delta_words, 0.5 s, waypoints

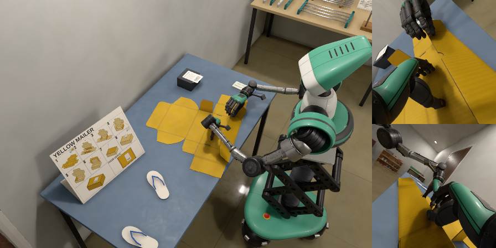R 277 1391 1333, -45 70 -55, -45 -71 -54, 26, tips 17 31 123, 21 72 125, 4 72 125, -12 72 122, -28 74 109. L 169 1446 1244, -1 100 1, -37 1 -93, 81, tips 14 1 124, 21 -94 125, 4 -95 124, -12 -95 122, -28 -95 107. Base. Camera 1462, 0 74 67, 100 0 0

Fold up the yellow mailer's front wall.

R left 7 down 9 away 1 tipaway 0 open 14t490485502i500500500m500500500l500500500 L right 1 down 11 near 2 tipnear 1 close 16t500494501i500501501m502502502r500500500l500500500 B500500500
